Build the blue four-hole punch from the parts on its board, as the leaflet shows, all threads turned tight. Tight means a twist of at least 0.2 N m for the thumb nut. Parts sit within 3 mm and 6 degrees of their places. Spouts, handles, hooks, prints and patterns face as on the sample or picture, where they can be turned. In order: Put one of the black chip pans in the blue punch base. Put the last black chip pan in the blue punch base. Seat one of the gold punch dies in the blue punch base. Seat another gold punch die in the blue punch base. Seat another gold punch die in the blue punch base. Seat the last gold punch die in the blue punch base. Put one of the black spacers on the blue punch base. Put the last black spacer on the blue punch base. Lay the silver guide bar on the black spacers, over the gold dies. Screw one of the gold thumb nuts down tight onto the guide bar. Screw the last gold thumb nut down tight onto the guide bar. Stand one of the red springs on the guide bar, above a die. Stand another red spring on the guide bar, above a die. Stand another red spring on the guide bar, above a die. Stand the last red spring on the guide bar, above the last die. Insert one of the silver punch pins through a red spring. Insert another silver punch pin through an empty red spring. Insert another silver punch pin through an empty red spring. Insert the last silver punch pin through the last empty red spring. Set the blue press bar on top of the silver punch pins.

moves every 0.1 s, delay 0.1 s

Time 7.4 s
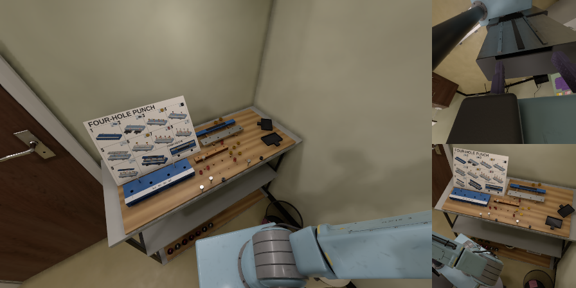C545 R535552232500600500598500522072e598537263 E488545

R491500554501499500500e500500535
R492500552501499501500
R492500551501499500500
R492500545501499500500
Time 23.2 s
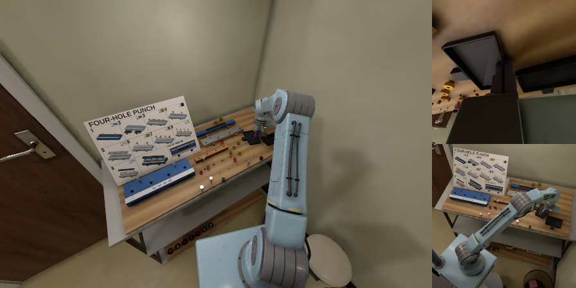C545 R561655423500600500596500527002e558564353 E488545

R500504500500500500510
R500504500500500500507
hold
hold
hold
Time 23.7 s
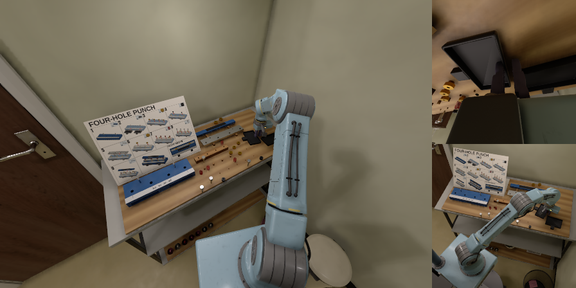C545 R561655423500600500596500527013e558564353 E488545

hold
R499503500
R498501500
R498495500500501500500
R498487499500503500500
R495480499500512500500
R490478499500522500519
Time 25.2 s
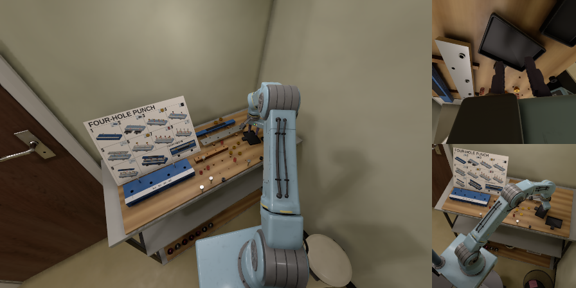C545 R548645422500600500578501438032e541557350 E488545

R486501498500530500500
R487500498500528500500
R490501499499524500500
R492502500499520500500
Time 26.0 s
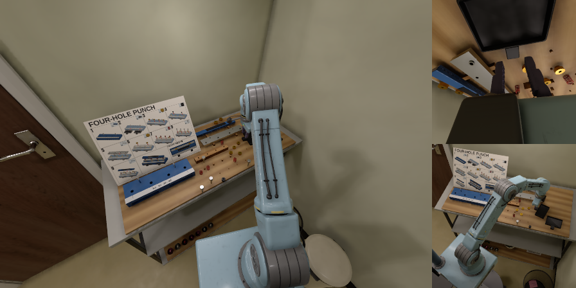C545 R540646421500600500528500404032e532557350 E488545

hold
hold
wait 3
R500507499
R500514498500501500500
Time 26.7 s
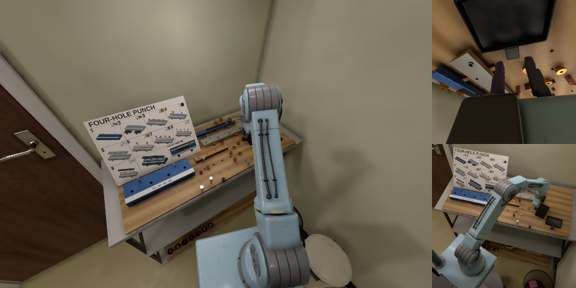C545 R540647421500600500528500404032e532558351 E488545

R500517498e503506505
R500516499
R501511499
R500506500
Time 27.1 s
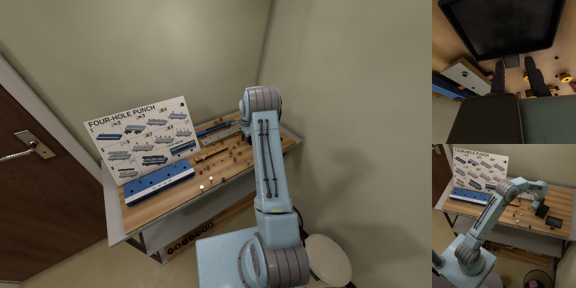C545 R540653420500600500527500404032e532560352 E488545

R500502500
hold
R500500500500500500468
hold
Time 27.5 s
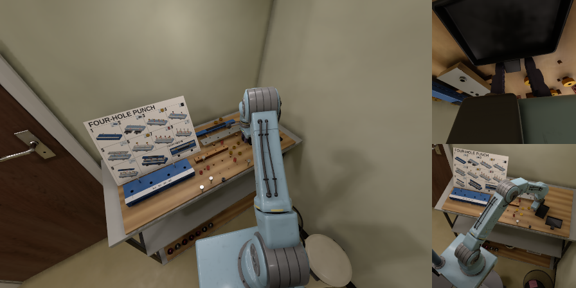C545 R540655420500600500527500404032e532560353 E488545

hold
hold
hold
hold
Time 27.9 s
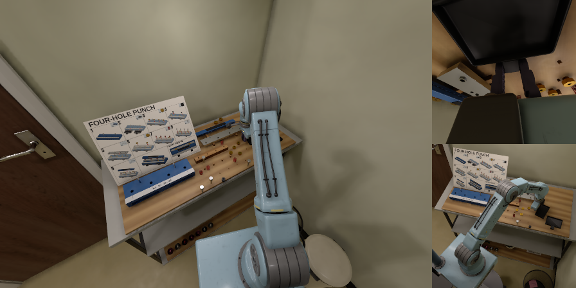C545 R540655420500600500527500404023e532560353 E488545

hold
hold
R500493500
R499485498500499500500
R493475492500496500500
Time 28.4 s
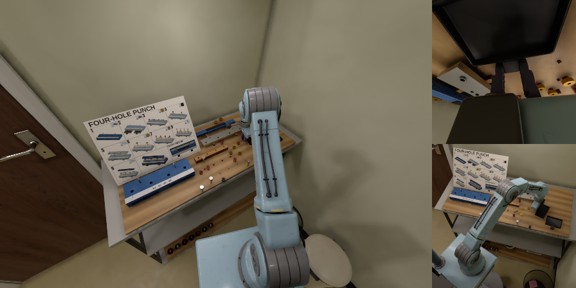C545 R540654420500600500527500404023e532560352 E488545

R485471484500493500500
R476480473500489499500
R469493465500485499500
R465499461500483500500
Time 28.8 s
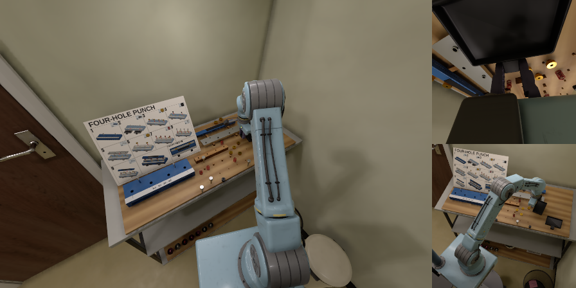C545 R532644411500600501540500408023e528548342 E488545

R466499460499483500500
R465499460499482500500
R465500461500482500500
R466500461500483500500
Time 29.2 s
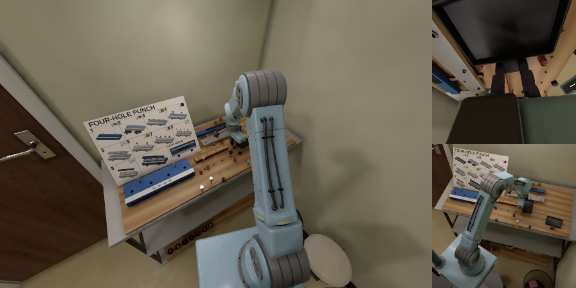C545 R519644395500600500560500420023e524541334 E488545

R466499461499483500500
R465499461499483500500
R465500461500483500500
R466500461500483500500
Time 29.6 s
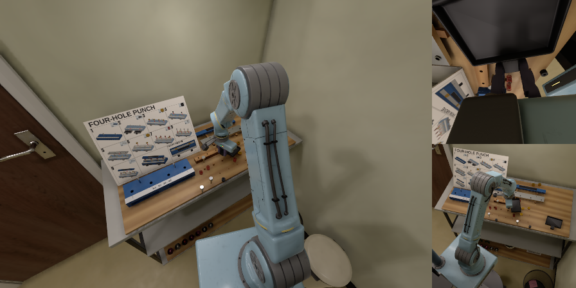C545 R502644376500600500581500441023e518534322 E488545

R466499461500483500500
R465500460500483500500
R465500460500483500500
R466500461499483500500
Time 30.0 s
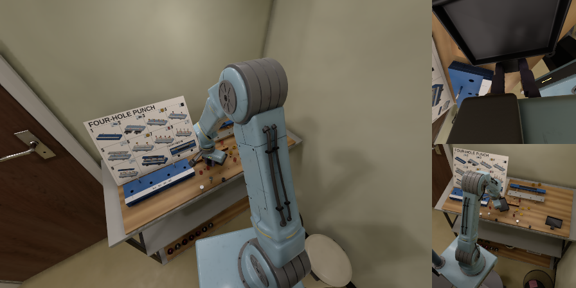C545 R488644361500600500592500461023e514531315 E488545

R466499461499483500500
R466500461500483500500
R466500461500483501500
R466500461500484501500
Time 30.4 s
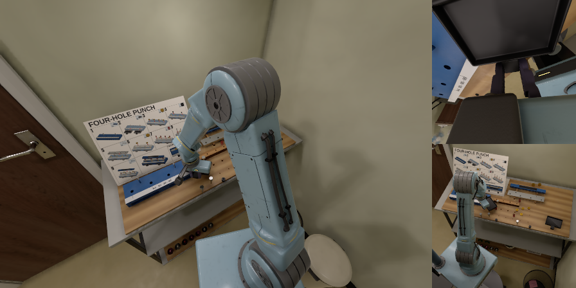C545 R472644341500600500599500490023e507529306 E488545

R465500460500483500500
R465500460499483500500e486502490
R466500461499483500500e486503492
R466500461500483500500
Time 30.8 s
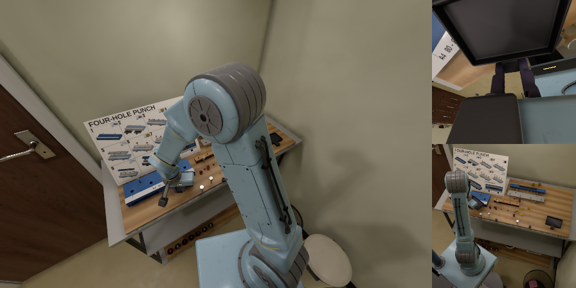C545 R456644324500600500599500515023e500530301 E488545

R466500460500483500500
R467503462500484500500
R470506466500485501500
R478514475500489501500
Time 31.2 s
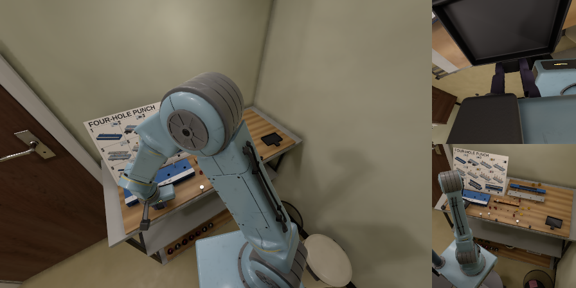C545 R443644309501600500593499537023e494532297 E488545

R487521485500493500500
R494520493
R499513498
hold
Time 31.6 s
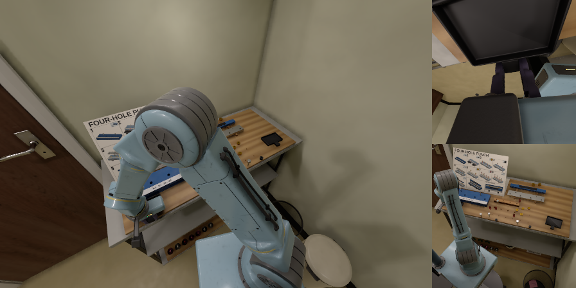C545 R437652302501600500588500548023e485536297 E488545

hold
R500500500
hold
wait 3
R498500503
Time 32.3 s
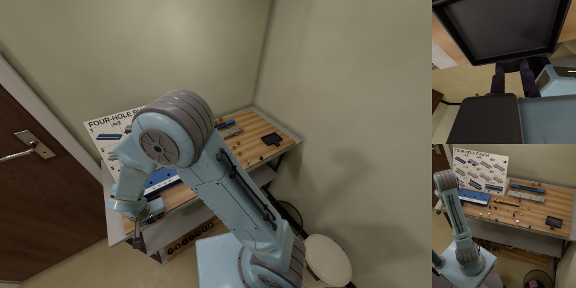C545 R437653302500600500588500548023e484537297 E488545

R496500506500499500500
R496501506
R497501504
R498502503
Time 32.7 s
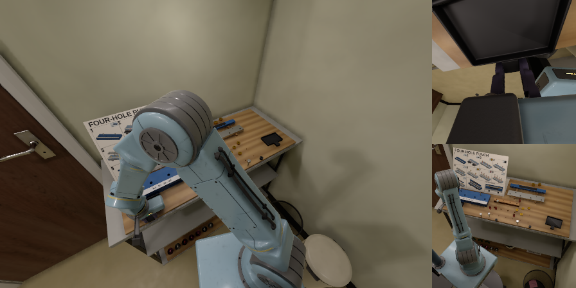C545 R435653304500600500587500548023e484538298 E488545

R497502504
R496502504
R497501503
R497501503
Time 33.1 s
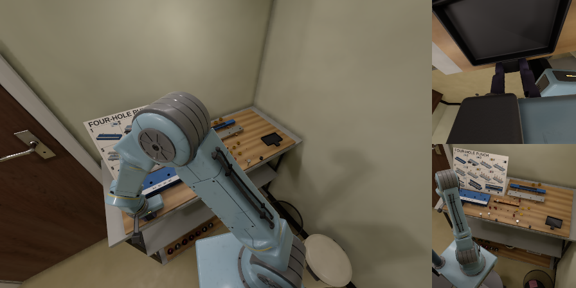C545 R434654305500600500587500548023e483539299 E488545

R497500503
R497500503
R498500503
R499500502500500500500
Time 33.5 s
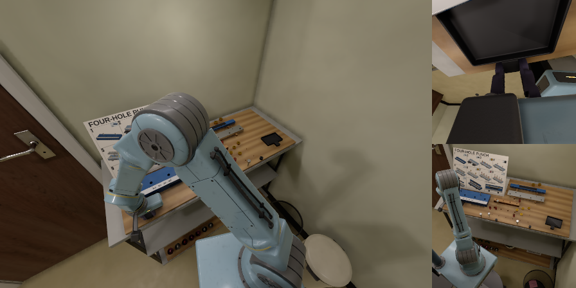C545 R433654307500600500588500548023e482540300 E488545

hold
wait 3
R498500505500499500500
R496500510500498500500
R494500516500497500500
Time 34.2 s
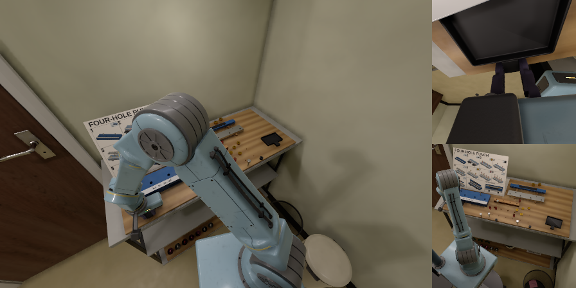C545 R432654308500600500587499549023e482540301 E488545

R491500519500497500500
R489500521
R489500520
R491500515
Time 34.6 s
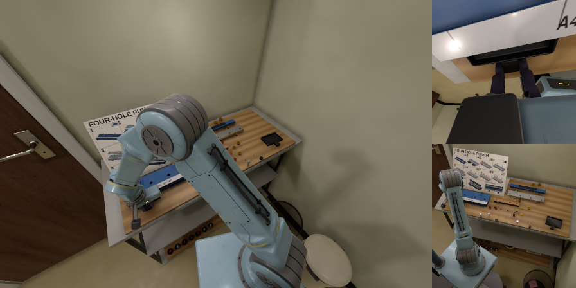C545 R429654315501600500585499552023e481543305 E488545

R493500511
R495500508
R497500506
hold
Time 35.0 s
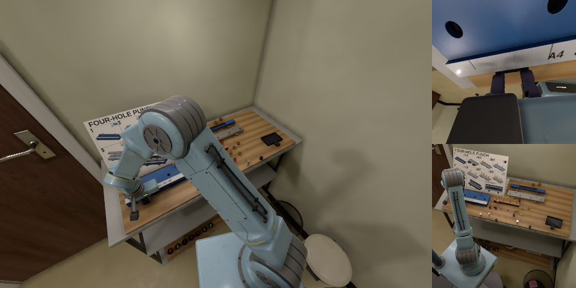C545 R425654321501600500585499552023e480545308 E488545

hold
R499500501500500500510
R499500501500500500507
hold
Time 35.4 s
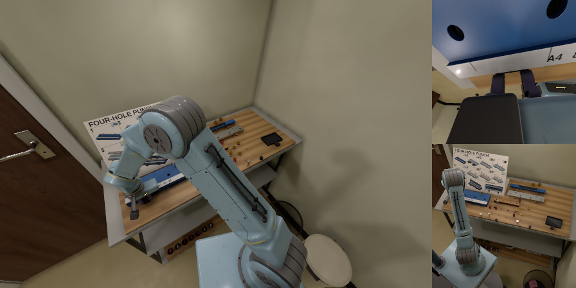C545 R425654321501600500585499552027e480545308 E488545

hold
R500500500
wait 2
R499500499
R499498498
R499491498
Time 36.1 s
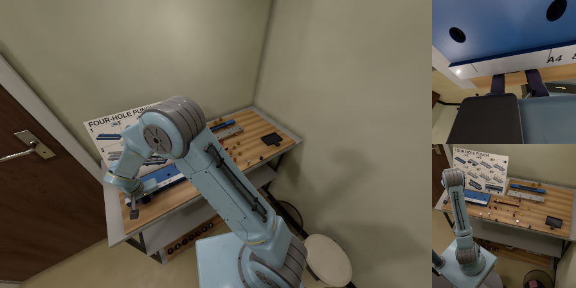C545 R425654321501600500585499552030e479545308 E488545

R500483499
R501469501
R504458503
R515458508
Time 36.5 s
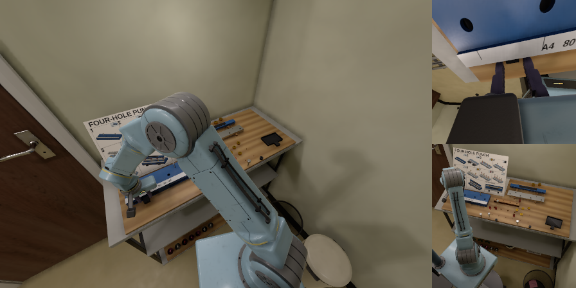C545 R425644321501600500585499552030e486539305 E488545

R528468515500501500500
R540483521
R545496524
R547503526500501500500
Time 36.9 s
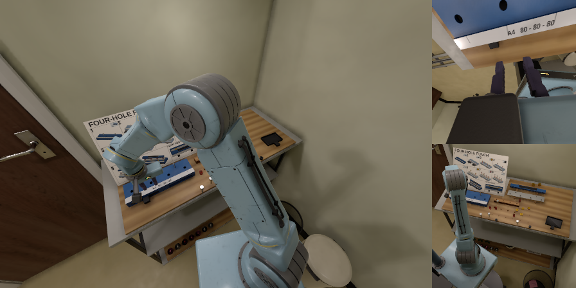C545 R436632327500600500586500551030e496533304 E488545

R548503526
R548503525
R547504525500501500500
R547503526
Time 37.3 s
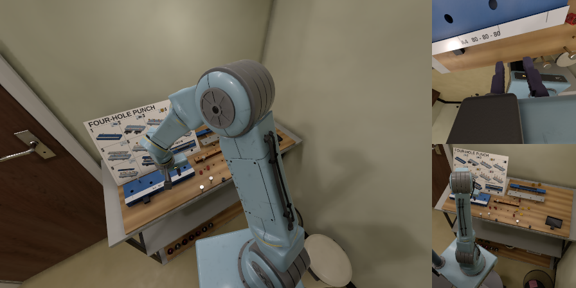C545 R457634338500600500586500551030e508529306 E488545

R548503526
R548503525500501500500
R548504525
R548503525500501499500
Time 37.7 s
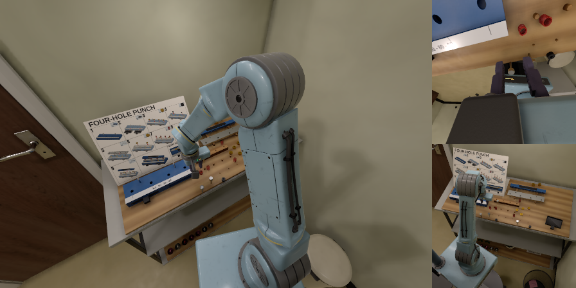C545 R478635349500600500587500549030e518527308 E488545

R547503526
R547503526501501500500
R548504526
R548504525500501500500
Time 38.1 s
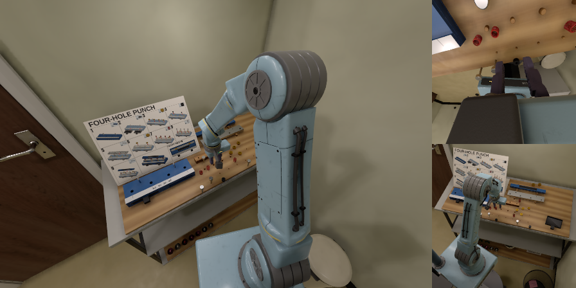C545 R499637360500600500588500548030e527527312 E488545

R548503525
R548503525500501500500
R548503525
R547504525500501500500
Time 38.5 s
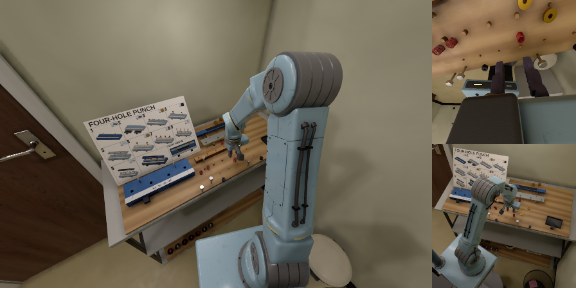C545 R520638371500600500588500547030e536529317 E488545

R547504525
R548504525500501500500
R548503525500502499500e526512515
R548503525e526513515
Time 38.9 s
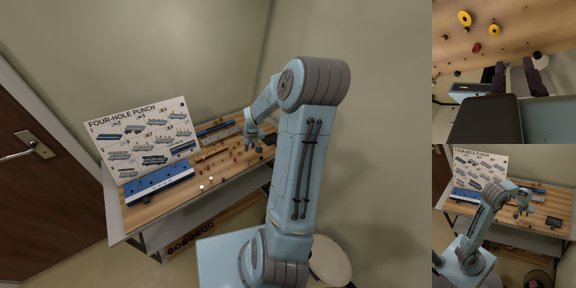C545 R544640383500600500589500546030e548534325 E488545

R548504525
R547504525500501500500
R547504525
R547504524501501500500
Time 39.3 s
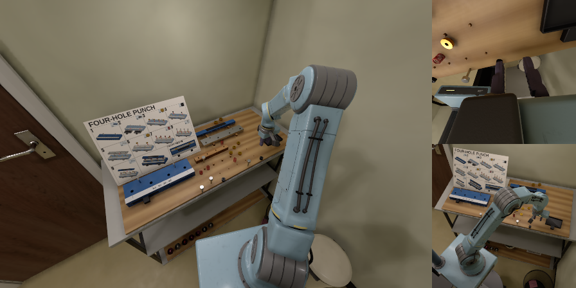C545 R565641394500600499590500545030e559541332 E488545

R545504523
R537507519500501500500
R527510515
R516511509
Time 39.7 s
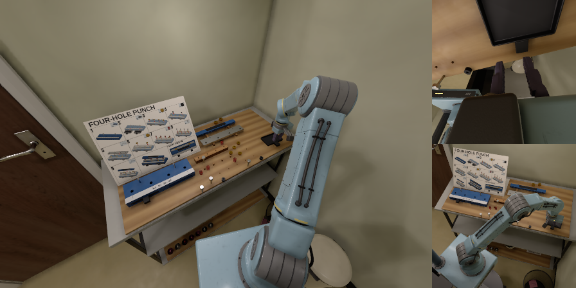C545 R581643402500600500590500544030e566548337 E488545

R506510503
R500506501
hold
R500500500
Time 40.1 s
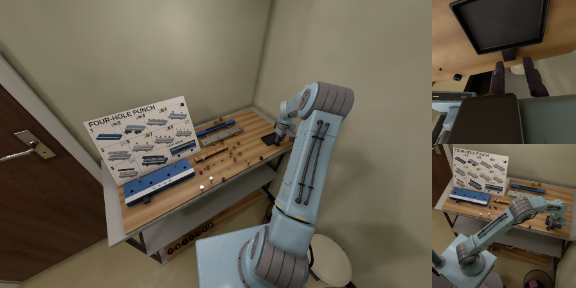C545 R585647405500600500590500543030e569552340 E488545

hold
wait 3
R499506498
R498513497
R498517497
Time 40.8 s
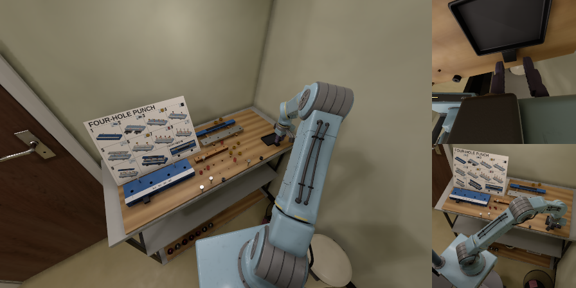C545 R585650404500600500590500544030e569552340 E488545

R499516499
R500511500
R501506500
hold
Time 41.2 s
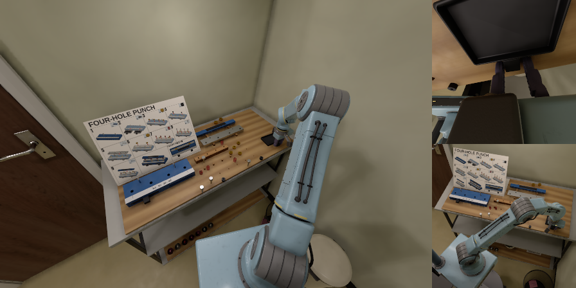C545 R585655404500600500590500543030e570555342 E488545

hold
R500500500500500500470
hold
hold
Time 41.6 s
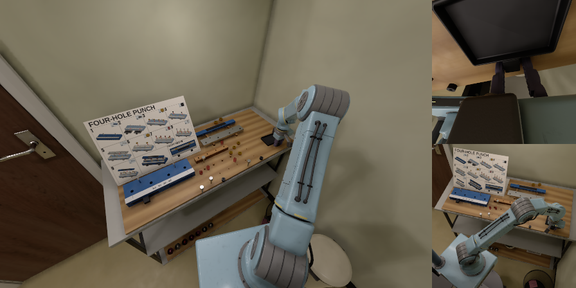C545 R585655404500600500590500543024e570555342 E488545

hold
hold
hold
hold
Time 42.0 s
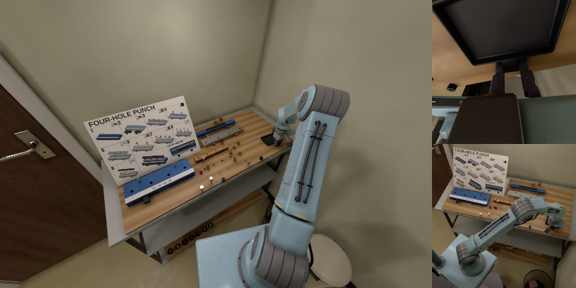C545 R585655404500600500590500543023e570555342 E488545

hold
R500492500
R499483499
R492471495
R483466489
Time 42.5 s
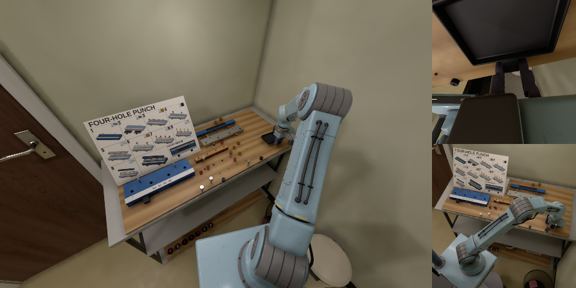C545 R584650403500600500590500543023e569553341 E488545

R470474479500499500500
R461488472
R456496469
R455497469
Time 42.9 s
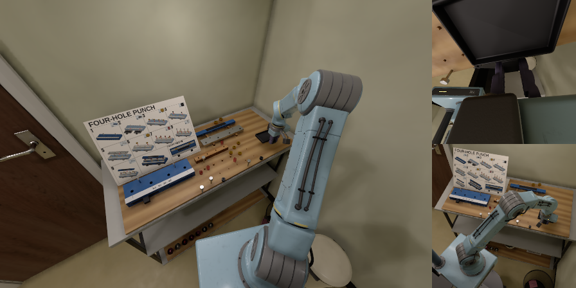C545 R570641394500600500590500544023e562542332 E488545

R456497469
R455497469500499500500
R455496469
R456496469
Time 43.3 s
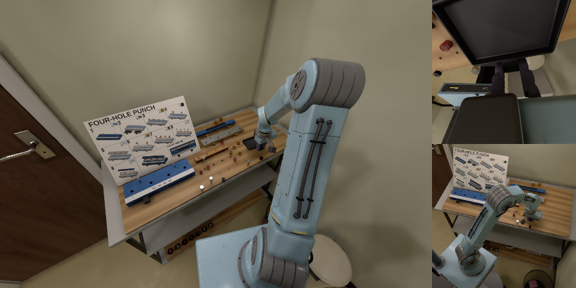C545 R548640378500600501589499545023e549532321 E488545

R456497469
R455497469500499501500
R456497469
R455497468
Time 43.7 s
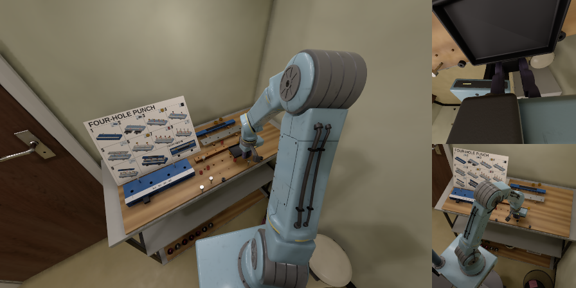C545 R529639365500600501589500545023e540526312 E488545

R455497469499499500500
R456497469
R455497468
R455497469
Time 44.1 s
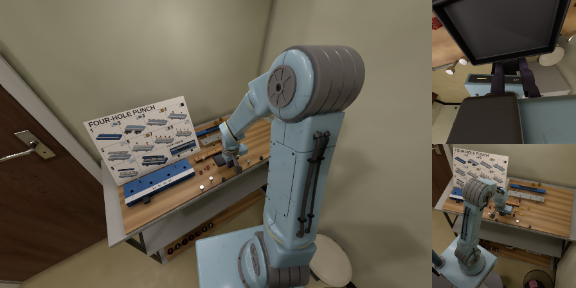C545 R512637352500600500589500546023e533524307 E488545

R456497469500499500500
R456497468
R456497469
R455497469
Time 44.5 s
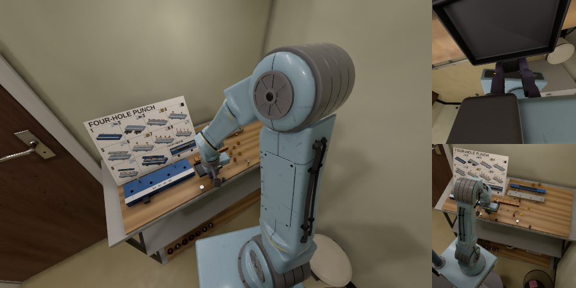C545 R492636339500600500588500547023e526522300 E488545

R455497469
R457499470
R463507473
R472516480500499500500
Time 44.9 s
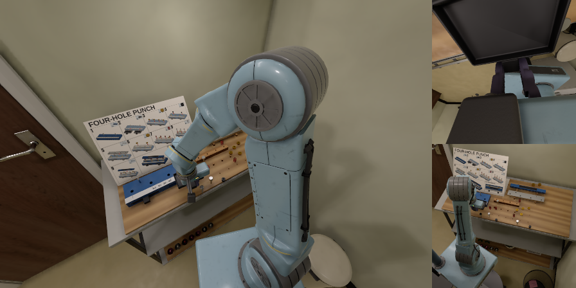C545 R473636325500600500588500547023e518523297 E488545

R483526489
R494532496e479514521
R501530500
R505522503
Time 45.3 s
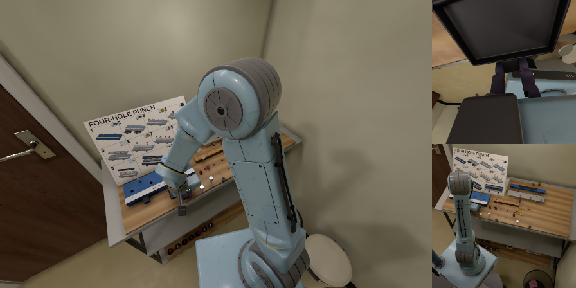C545 R467649321500600500588500547023e506529305 E488545

R507512504
R508505505
R506501503
hold
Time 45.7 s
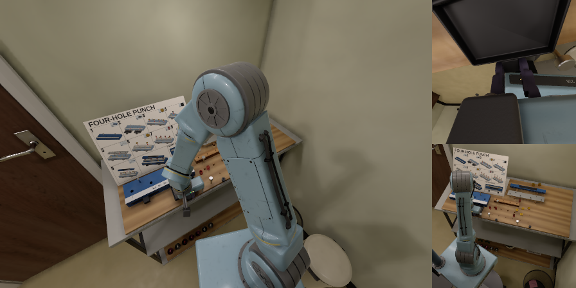C545 R470652323500600501588500547023e505530307 E488545

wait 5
R500501500
R500503501
R499503502
R498502503
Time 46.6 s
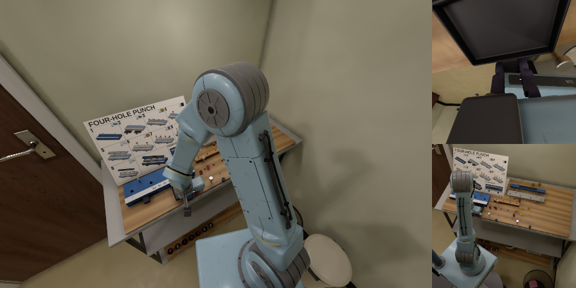C545 R470653323500600501588500548023e505531308 E488545

R497502504
R497502504
R497502503
R497502503
